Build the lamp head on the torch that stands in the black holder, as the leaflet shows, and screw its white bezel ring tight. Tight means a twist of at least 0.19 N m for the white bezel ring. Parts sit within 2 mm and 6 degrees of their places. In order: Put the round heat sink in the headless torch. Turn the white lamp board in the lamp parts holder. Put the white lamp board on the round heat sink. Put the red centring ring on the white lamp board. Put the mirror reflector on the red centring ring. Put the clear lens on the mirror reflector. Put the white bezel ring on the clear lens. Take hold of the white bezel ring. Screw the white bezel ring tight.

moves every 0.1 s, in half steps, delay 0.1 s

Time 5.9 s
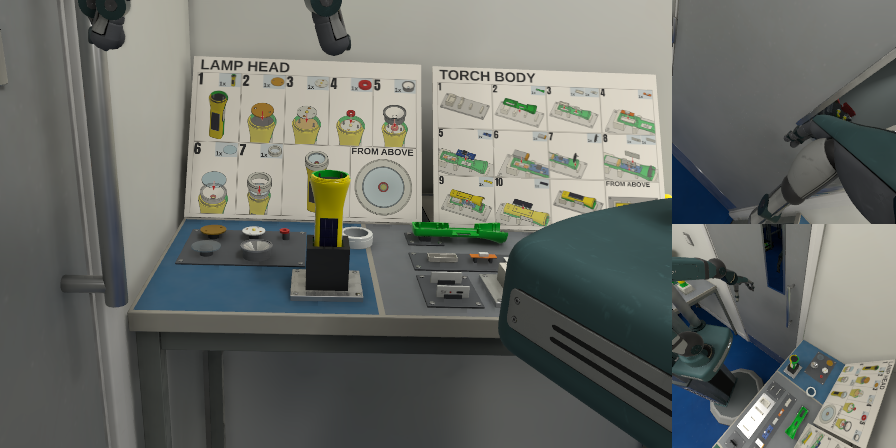C520 R485504334500600501401500489096t515488623i521606624m504606625e597425349

hold
Rm500498500
Ri498500500m500481499
Ri496500500m500456485
Ri495500500m501445462
Rm502460457
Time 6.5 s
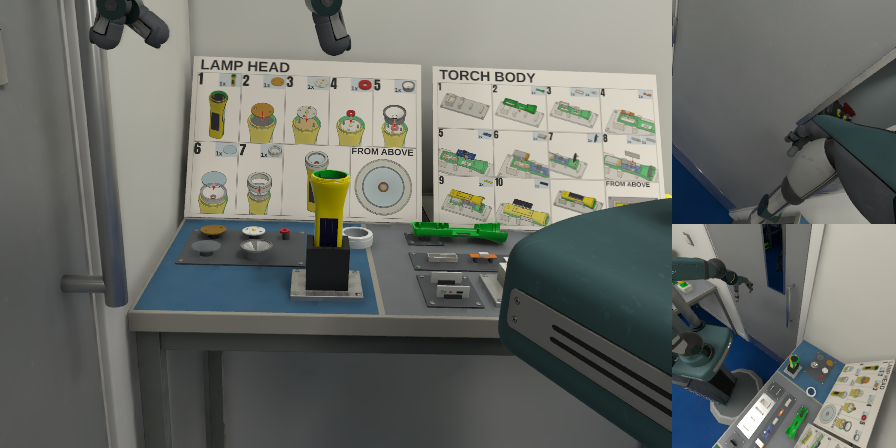C520 R485504334500600501401500489085t515488623i518605624m504572617e597425349

Ri498500500m502483469
Rm501496487
Rm500499494
Rt500501500i500499500m500500496
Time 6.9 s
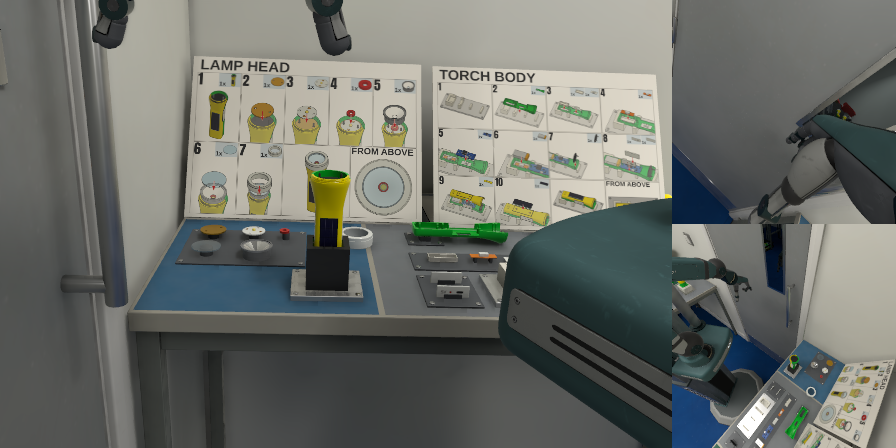C520 R485504334500600501401500489072t515488623i516605624m506544578e597425349

R498504512500504500500t500512501i500489501
R499510529500508500500t500514501i500488501
R495518551500514500500t500513499i499485495m500500499
R493522570499520502500t500511493i500486488
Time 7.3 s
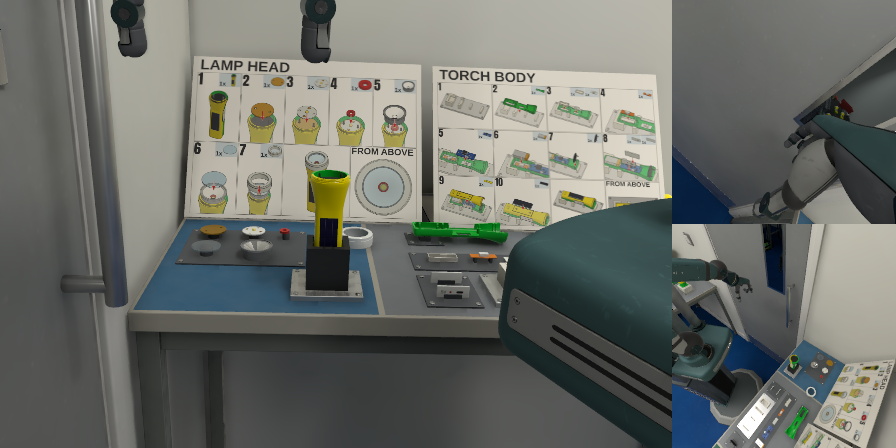C520 R484506337500600501400500493054t515500624i516593625m506544575e596425348

R492526586499526504500t500513485i500488484
R497530598501528504500t501511491i500497498
R500528608503530505500t500505498i500497500m500500498
R505526611504530508500t500502494i500499495m500499500
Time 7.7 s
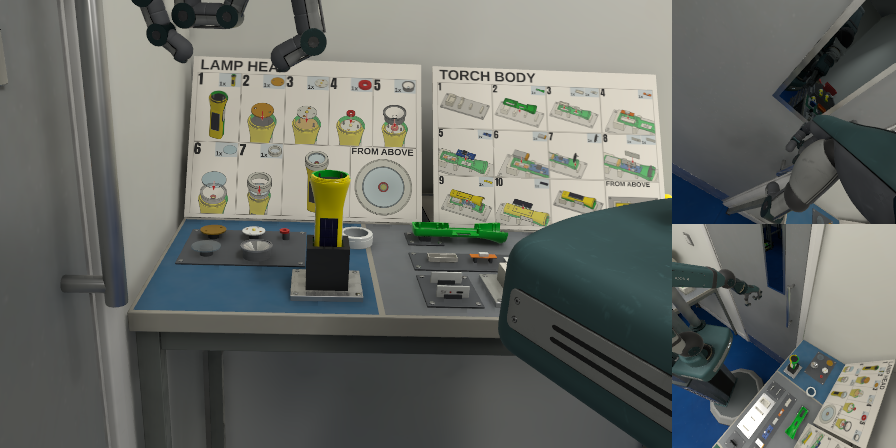C520 R483511354498600500401498511032t516515613i515581614m506544574e594424346

R509524613505530510500t499501496i500498497
R512520614504530512500t500504496i501497499m500500498
R516518615506532515500t500498501i500500499m500501500
R519518614508530515500t500501501i500497498m500500499
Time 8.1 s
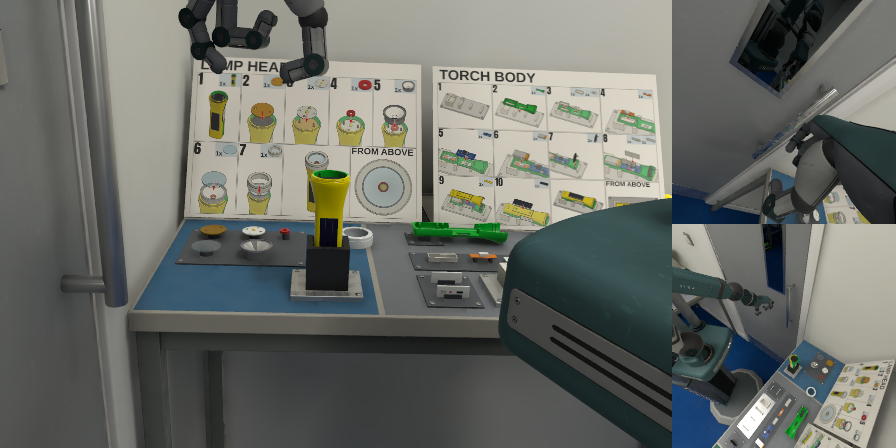C520 R484516376491600503406490533028t515518609i516577611m506543573e591424344

R519518614508528513500t500498500i500502500m500500502
R517516613510528514500t500502499i500499500m500500499
R517516613511528516500t500498500i500501500m500500501
R515516613513526517500t500502500i500498498m500500499
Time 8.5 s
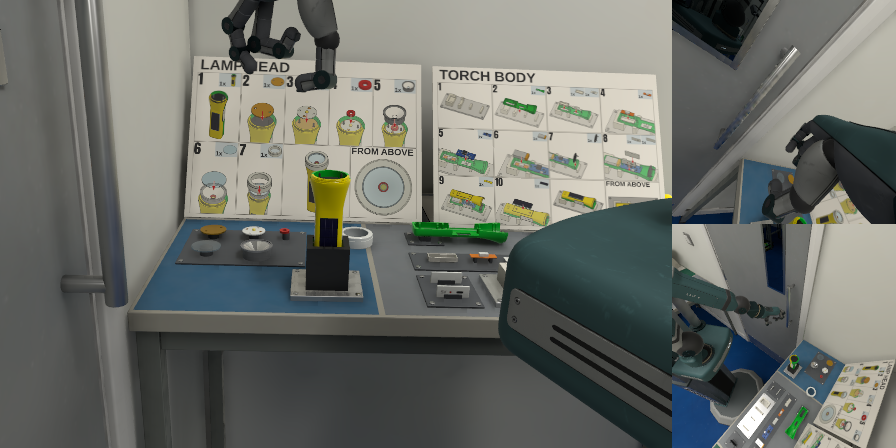C520 R486519398482598510416479550028t515517609i516577610m506544573e585423344

R516516611513524517500t500504500i501495498m500500497
R516516611515524518500t500506499i501495498
R516516611516522516500t501497497i500504499m500500502
R515514613516522516500t500495498
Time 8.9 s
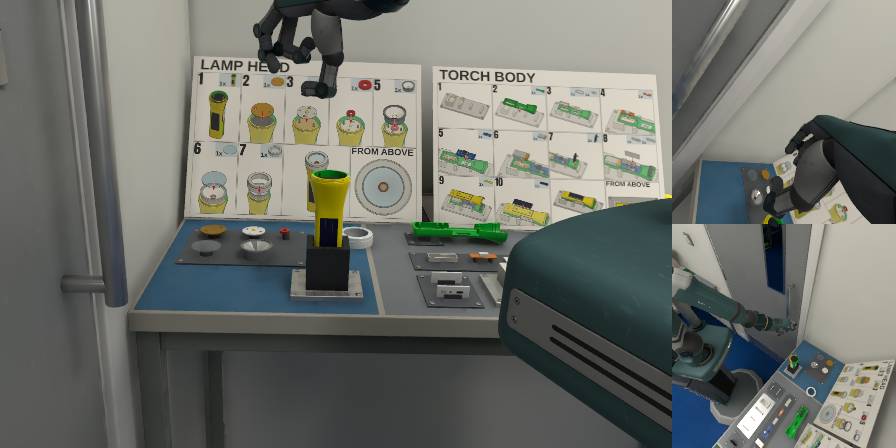C520 R488523420473594523429465561022t516521609i517572608m506544571e576423350

R513514612515520513500
R514514610515520513500
R514512604513518511500
R514510596512516508500
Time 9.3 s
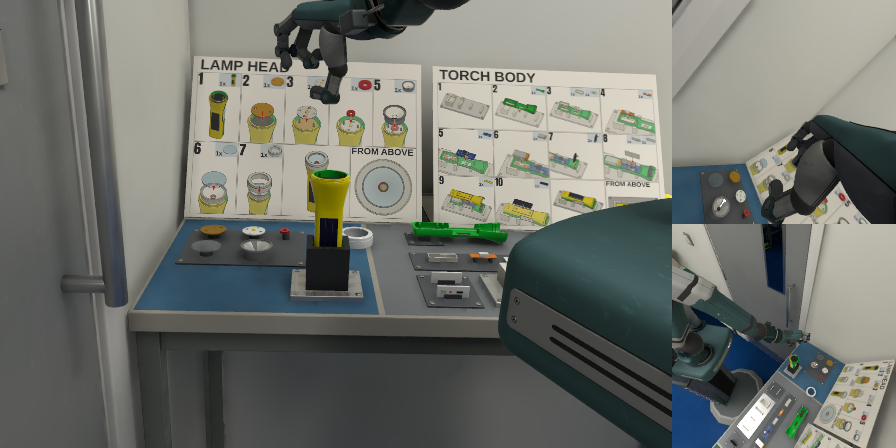C520 R490525442468588535442453566031t516515607i516579607m506544574e566426362

R511508580510512508500
R509508560509508505500
R506504538507506504500
hold
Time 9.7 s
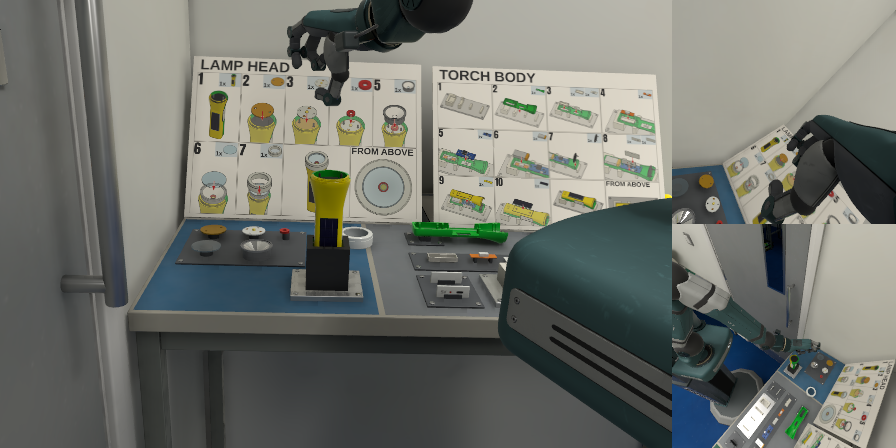C520 R492527457468585542449447567031t516515607i516579607m506544574e560429372

hold
hold
hold
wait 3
R486516510501496492500t500501500i500498500
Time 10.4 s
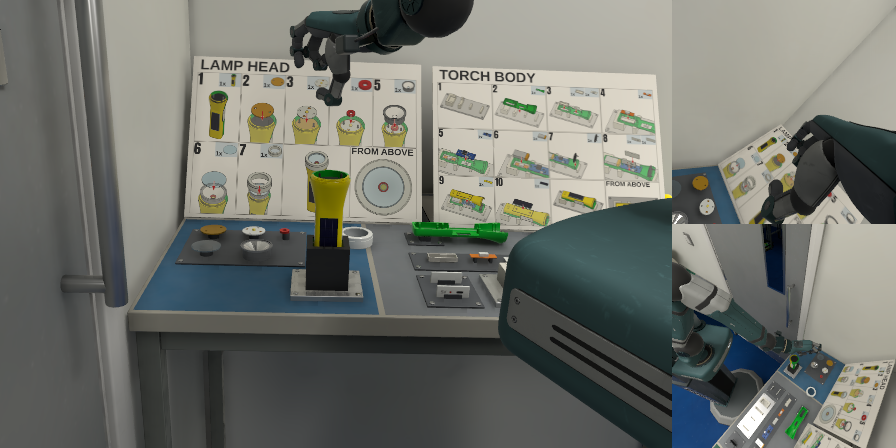C520 R492527458467584544450445567031t516515607i516579607m506544574e560430374

R470534520501492484500t500504500i500496499m500500498
R455552527500486475500t500501500i500498500m501500500
R445562532500484468500t500504499i500497499m500500498
R437570536501480465500t500499500i500499500m500500501
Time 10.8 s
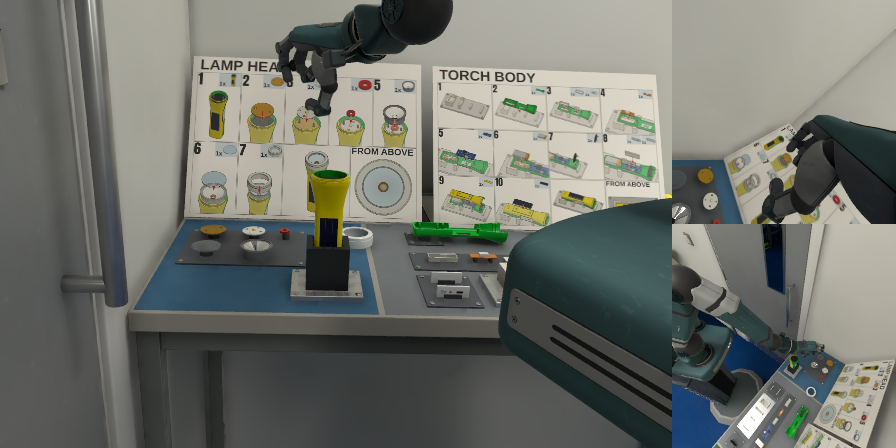C520 R487533461474587542441451564027t516517607i516576607m506544573e555433379

R432578538502478463500t501499499i500501500
R430580540502476463500i500502501
R428580539502474463500
R428580539501474465500
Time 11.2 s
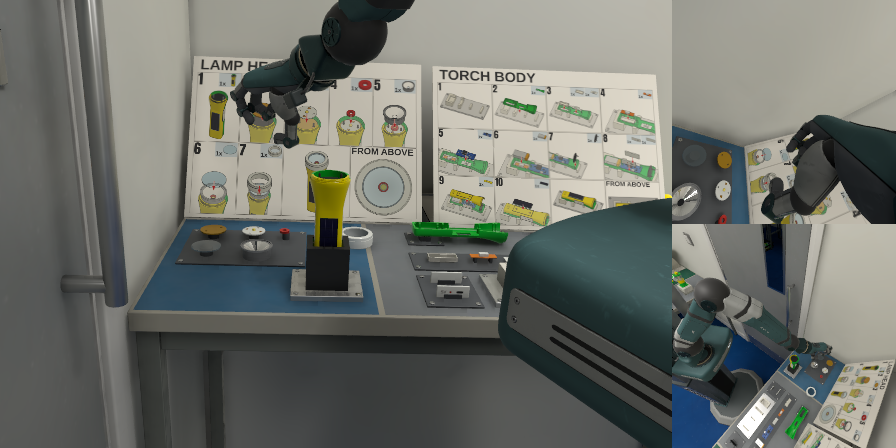C520 R474549469491591540421469553028t516517607i516576607m506544574e543445390

R430582540501474466500
R433582537502474469500
R440582533501476471500
R459578522501482479500
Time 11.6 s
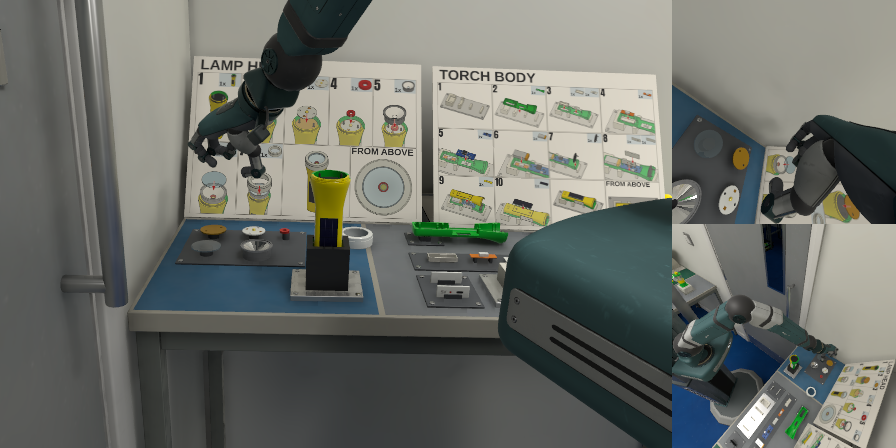C520 R461566478507591540408491537028t517517607i516577608m506544574e531462400

R475572511501490490500
R489558502
R496542501
R498522499
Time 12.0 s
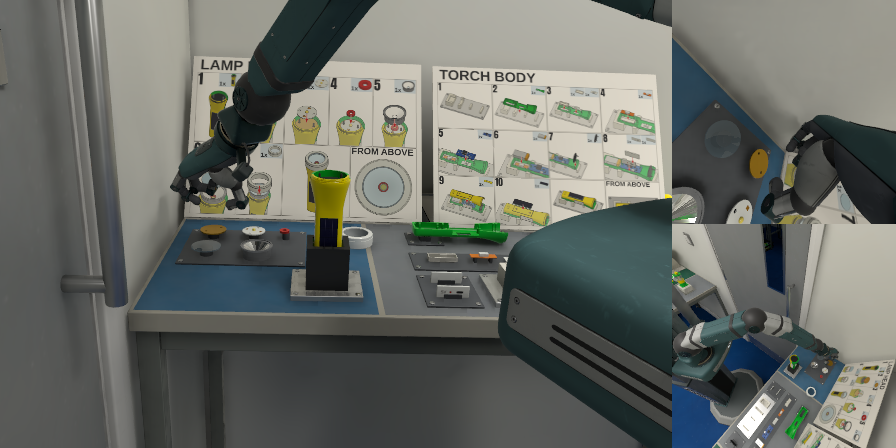C520 R455581481513590541404500529028t517517607i516577608m506544574e525477405

hold
hold
hold
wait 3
R498512499501498498500
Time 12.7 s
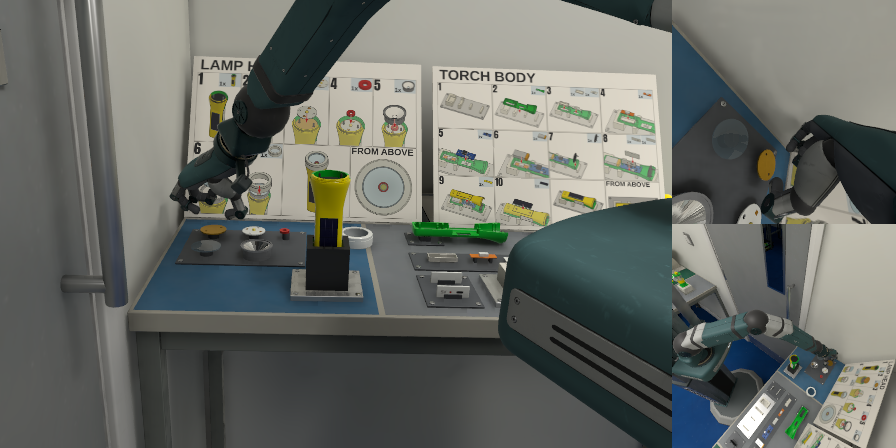C520 R455584481512590542404500529028t517517607i516577608m506544574e524479405

R496524499503496499500
R496528499
R498522499
R501518498
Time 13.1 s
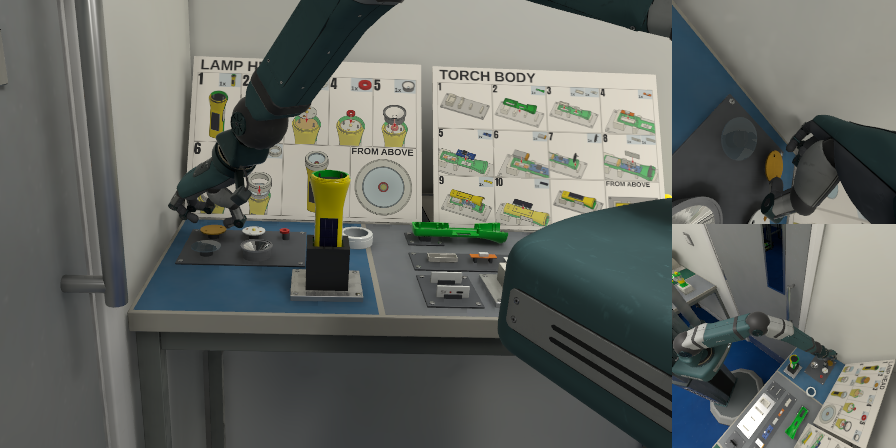C520 R454588481512590543404500527028t517517607i516577608m506544574e524482405

R500514500
hold
R500502500
hold
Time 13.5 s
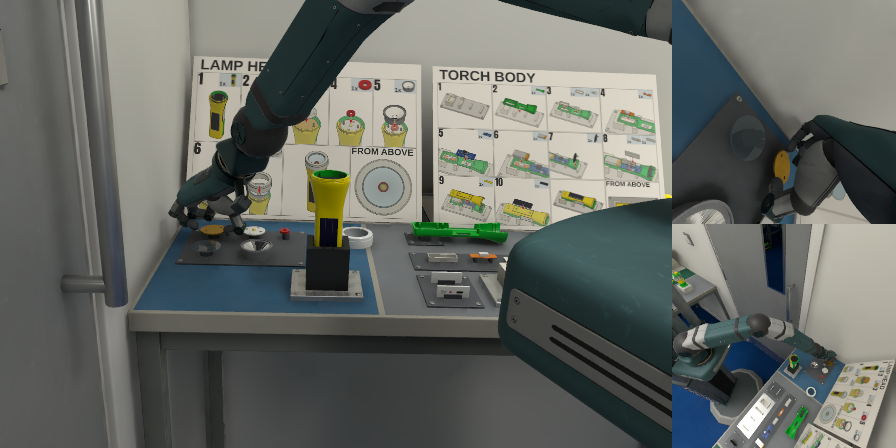C520 R454590481512590543404500527028t517517607i516577608m506544574e523484406

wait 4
Rt500505500i500495500
hold
Ri500495500
Rt500501500i501495500
Rt500499499i500498499m500500499
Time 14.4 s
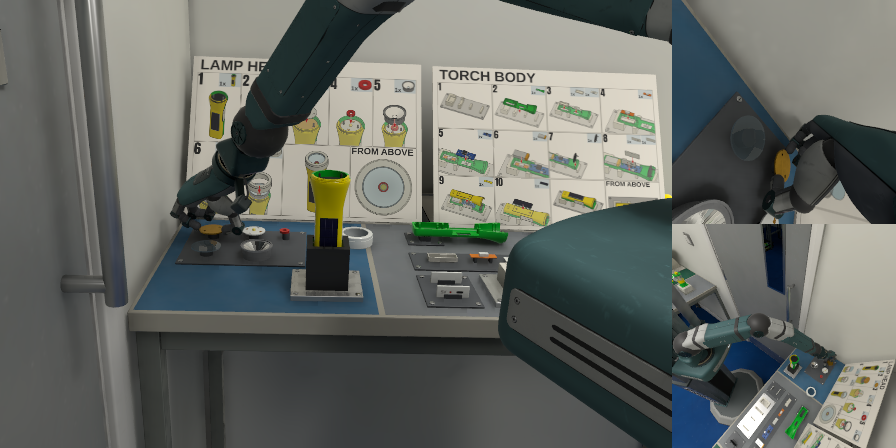C520 R454590481512590543404500527022t516521607i517572608m506544574e523484406

Ri500499499m500500498
R501500503493506502500t500501499i500499499m500500497
R501500503482518504500t500502500m500500497
R501498504473530510500
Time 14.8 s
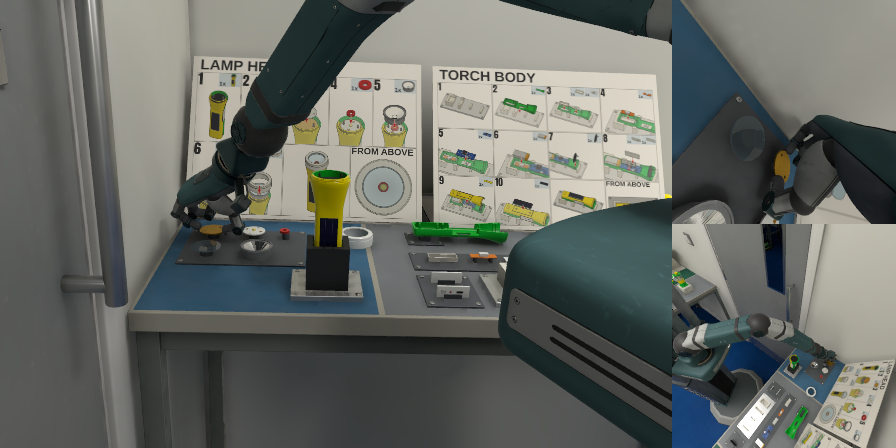C520 R454590481512590541404500528023t516520606i517571607m506544572e523484406

R501500503473534512500m500500498
R501500503475534513500
R501500503477534513500
R501500504478536516500
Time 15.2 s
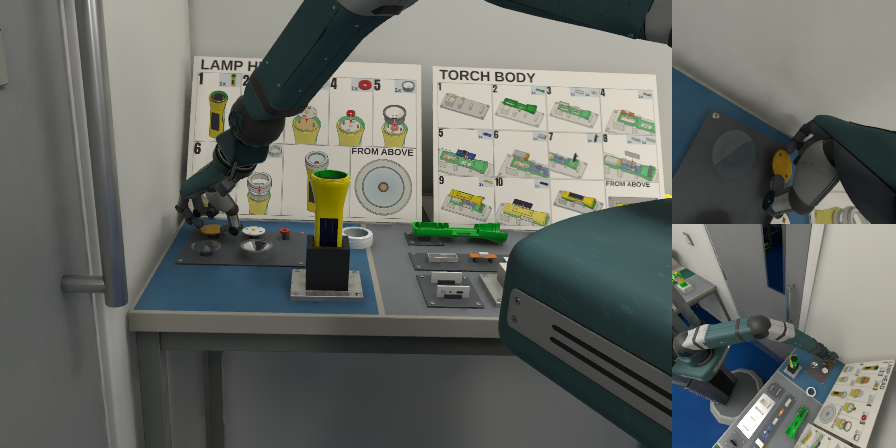C520 R454590481512597521413500549022t516521606i517572607m506544569e524486407

R501500504477538518500
R503500503479538518500
R503500503481536519500
R504500501487528515500
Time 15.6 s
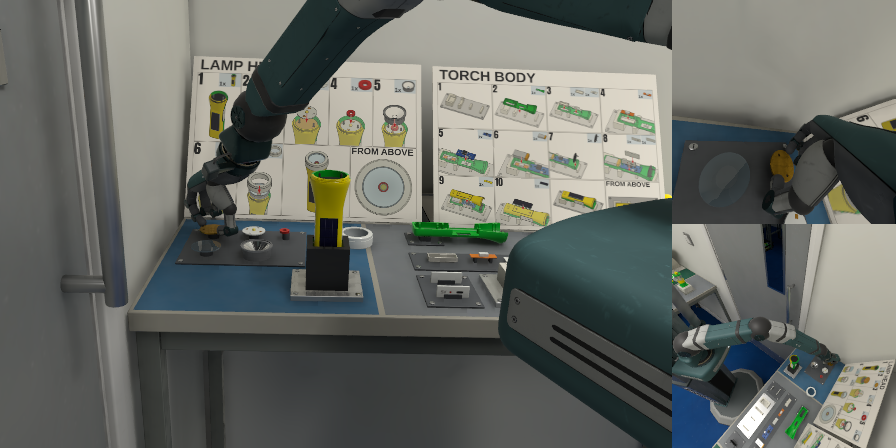C520 R454590481503600503429500571022t516521606i517572607m506544569e524487408

R502500501493514508500
hold
hold
hold
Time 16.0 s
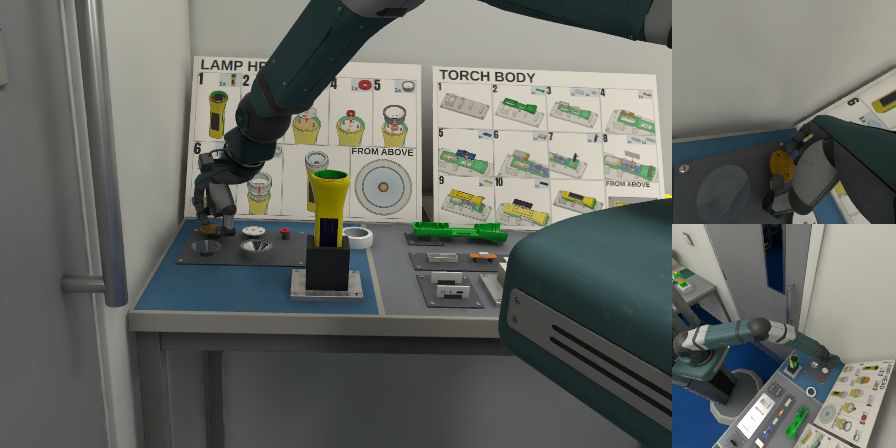C520 R454590481496600497439500579022t517521606i517572607m506544569e525487409

hold
hold
R500500500499504502500
R500498500497506503500
R500492500497506503500
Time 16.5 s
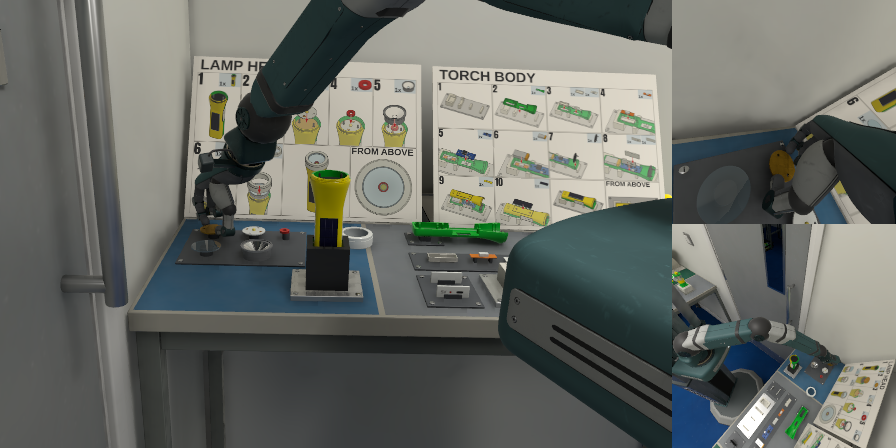C520 R454590481495600496440500580022t517521606i517572607m506544569e525487409

R500482500
R502474501
R502466501
R503460497
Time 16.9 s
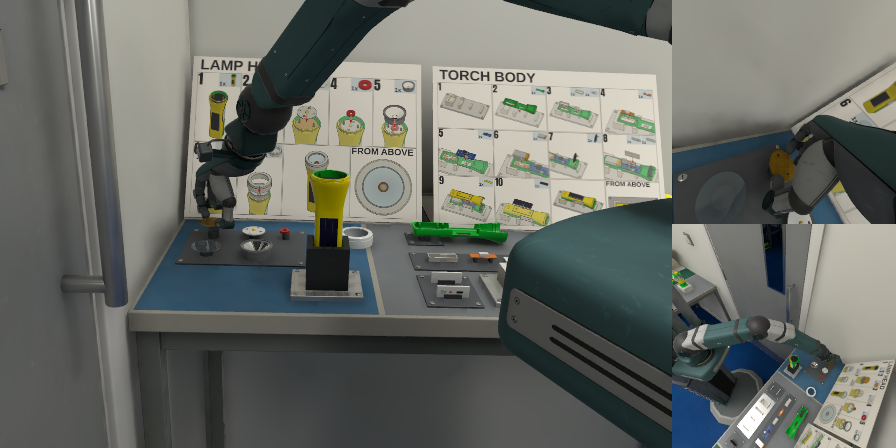C520 R454586481494600495442500581022t517521606i517572607m506544569e525484408

R506454494
R515448486
R523446480
R530442472
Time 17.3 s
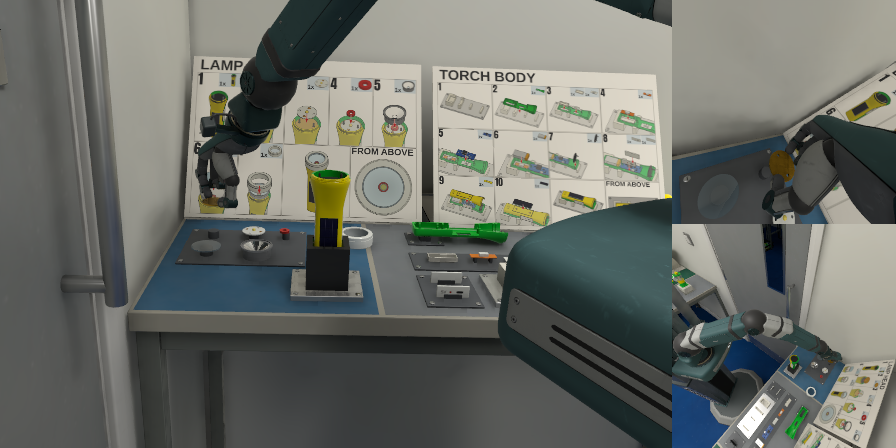C520 R457577479494600496442500581022t517521606i517572607m506544569e527476406

R536438468
R542434463
R545430460498502499500
R548424457
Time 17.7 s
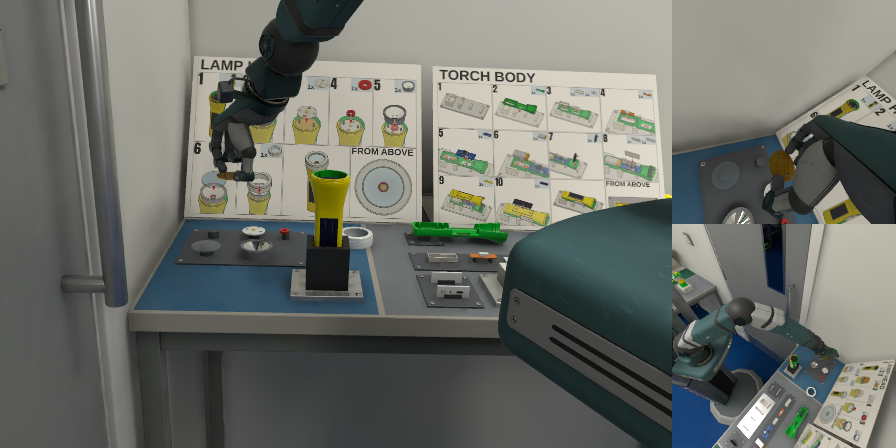C520 R464564472494600496442499581022t517521606i517572607m506544569e533461400

R551422454
R560428448
R565440444498502499500
R572464438
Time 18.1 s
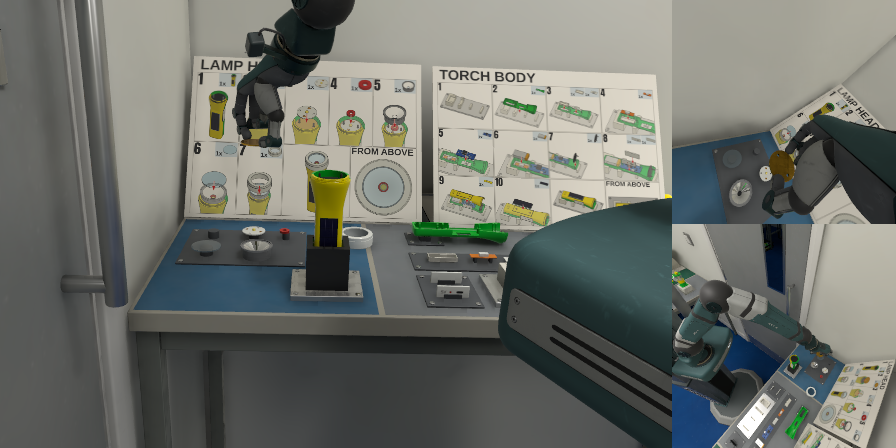C520 R476549462493600496443499582022t517521606i517572607m506544569e543445390

R575488433498502499500
R573506434498502499500
R568514441498502499500
R559516450499502497500
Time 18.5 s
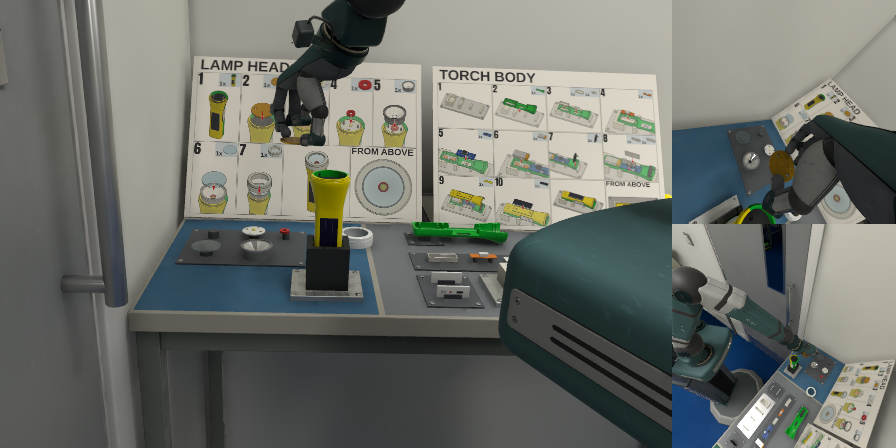C520 R490546448493600496445499583022t517521606i517572607m506544569e553435380

R548514457498502499500
R536510468498502499500
R527506477
R515504488
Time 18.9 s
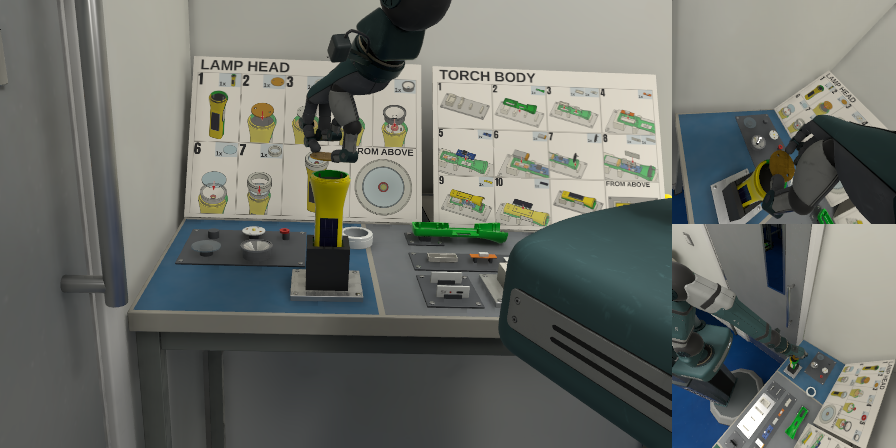C520 R500549440493600496446500584022t517521606i517572607m506544569e558431375

hold
hold
hold
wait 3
R500512500500502500500
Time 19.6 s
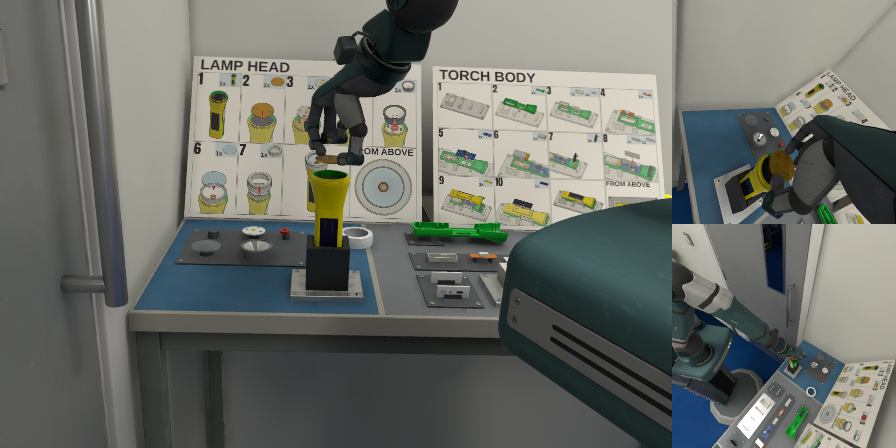C520 R501549439494600496446500584022t517521606i517572607m506544569e559430374

R500520500499502502500
R500520500
R500514500
R502510501
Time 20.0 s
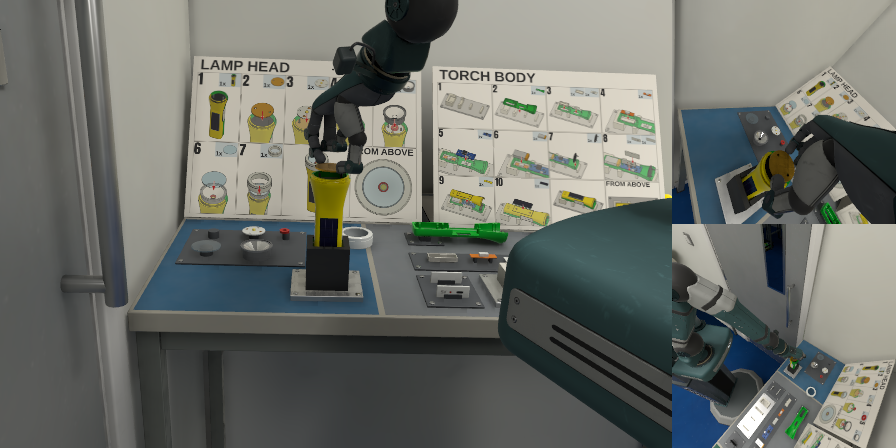C520 R501552439493600496447500585022t517521606i517572607m506544569e557431376

R502506501
hold
R500500500
hold
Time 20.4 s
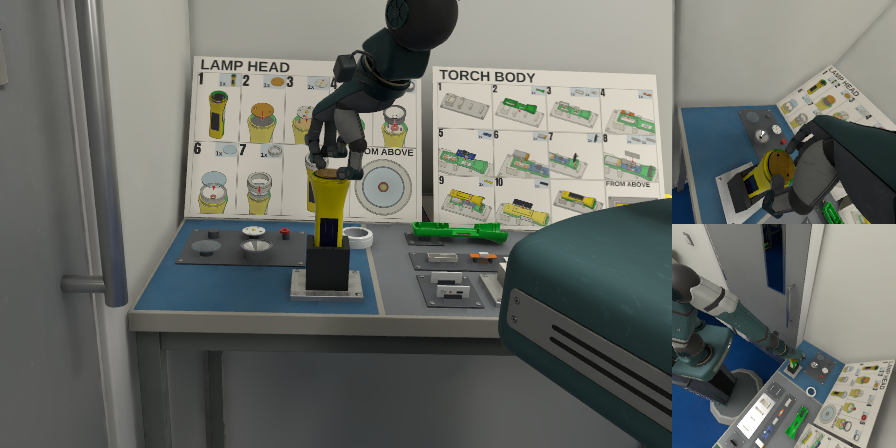C520 R501554439493600496447500585022t517521606i517572607m506544569e556432377

hold
Ri500499500
R500500500i500499500
Rt500498500i500502500
Rt498496501i499504500
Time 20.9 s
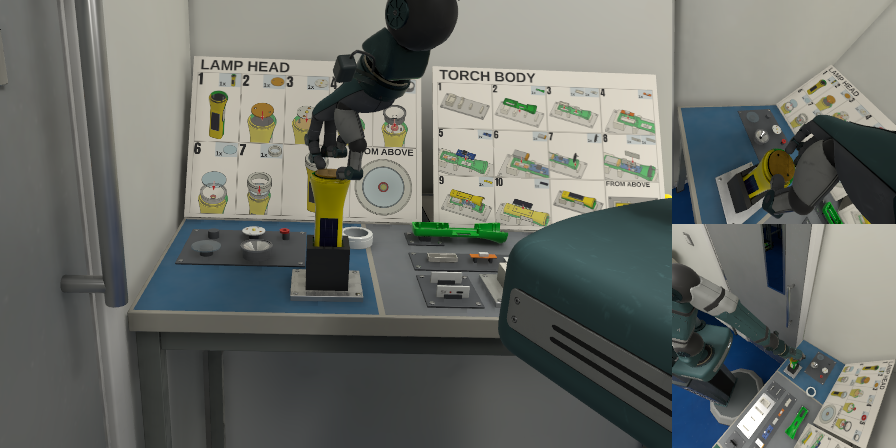C520 R501554439493600496447500585022t517521606i517572608m506544569e556432377

Rt499496500m500500501
Rt500498500m500500503
Rt500499500i500501500
Rm500500503
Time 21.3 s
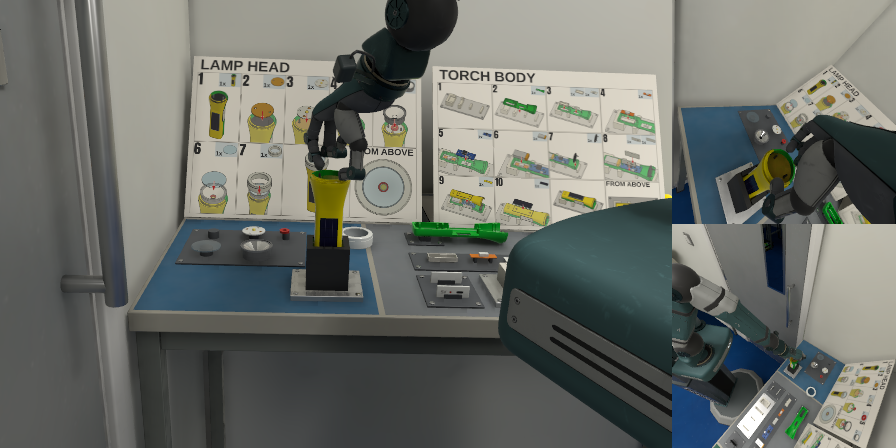C520 R501554439493600496447500585027t516517607i516576608m506544570e556432377

R500498500t501500500m500500502
R500494500t501500500
R500488500m500500501
R500482500
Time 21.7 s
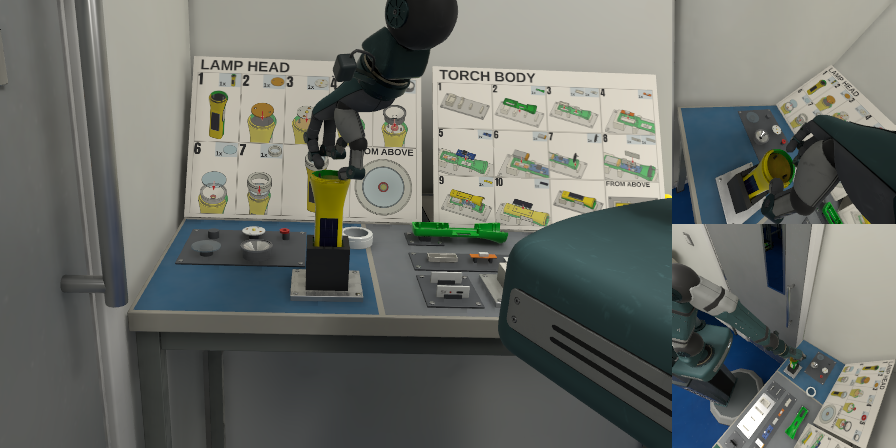C520 R501553439493600496447500585028t516517607i516576608m506544573e557432376

R500482500
hold
hold
hold
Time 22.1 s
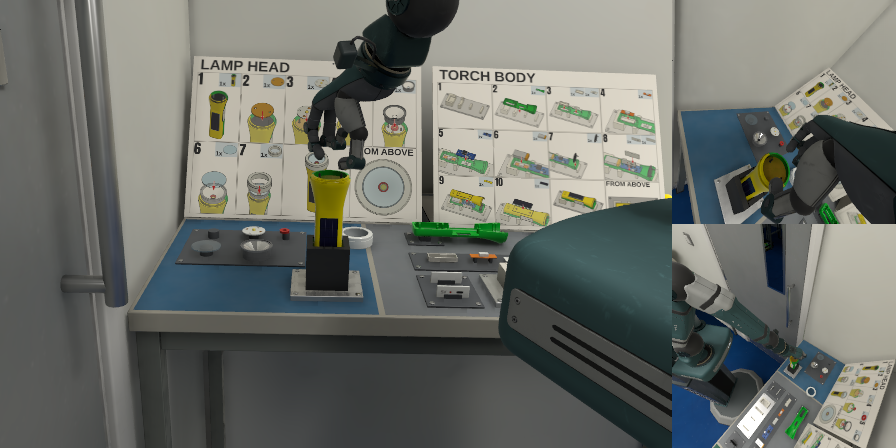C520 R501550439493600496447500585028t516517607i516576608m506544574e558431374

hold
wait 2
R490496516503496499500t500502500i500499500
R477490532504492495500t500504499i500496499m500500499
R465486547507486492500t500502500i500499500m500500501
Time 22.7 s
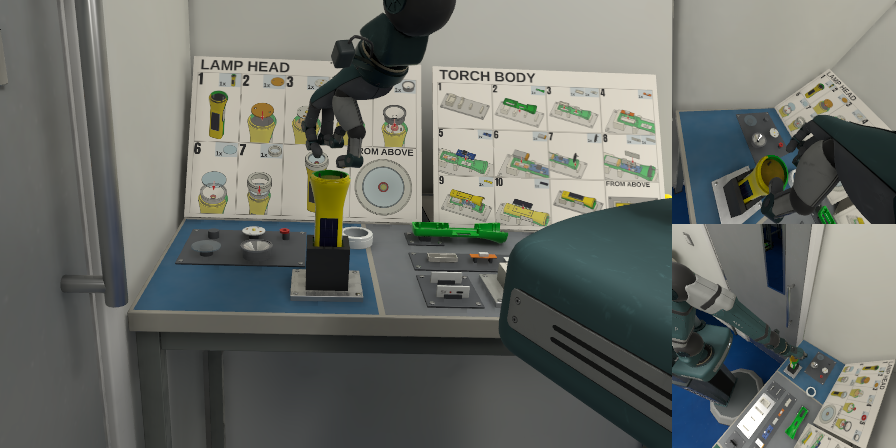C520 R499550441494600497445499584027t516518607i516576608m506544574e558431375

R457484557510482491500
R449482569512480489500m500500501
R442482578513478487500
R442498580515476488500
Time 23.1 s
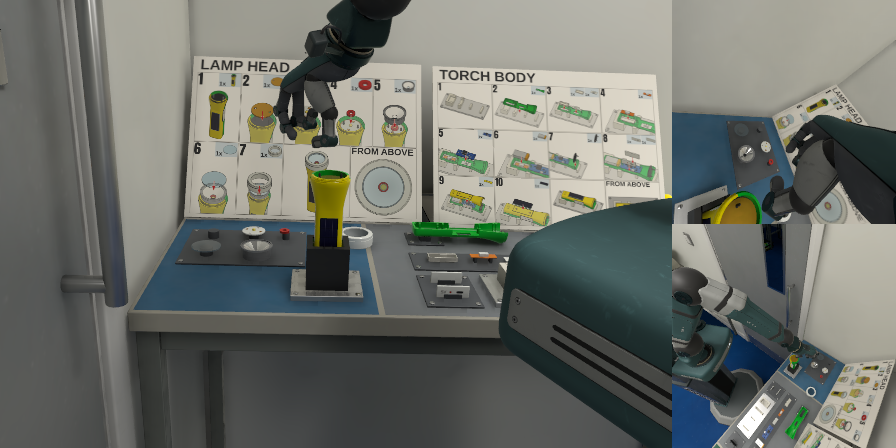C520 R490546454501600503435499576025t516519607i516575608m506543575e553435381

R442518578515476488500
R450546568514478490500
R457568559514480490500
R464582551511482491500
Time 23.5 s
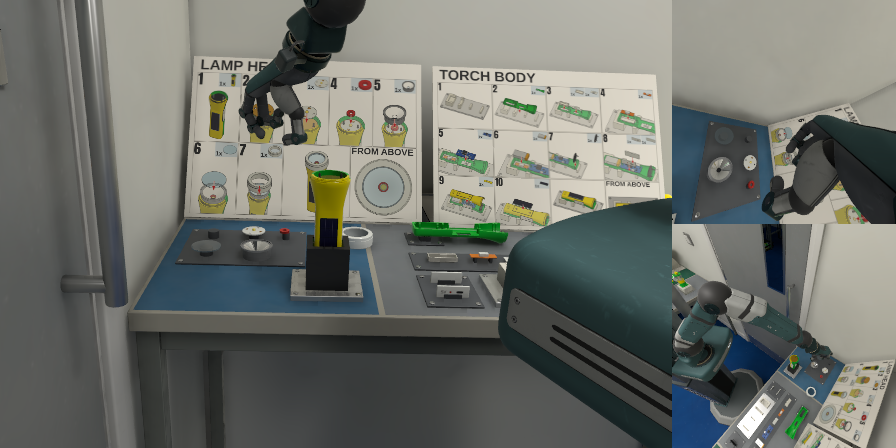C520 R479552469509599513423499564025t516519607i516575608m506543575e544445391

R466586545511482491500
R470586540511484493500
R474586533508488494500
R484578522505492497500
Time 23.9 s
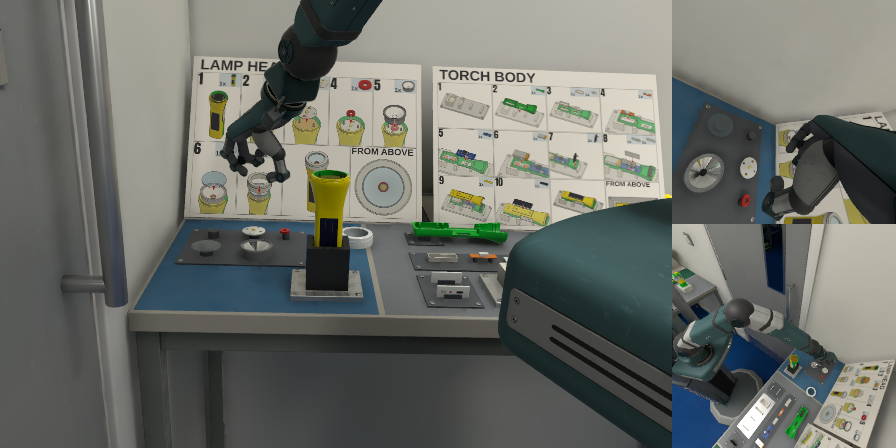C520 R473569479514597521416500554025t516519607i516575608m506543575e536460402

R492568512504496499500
R499552504
R500538500
R500520500
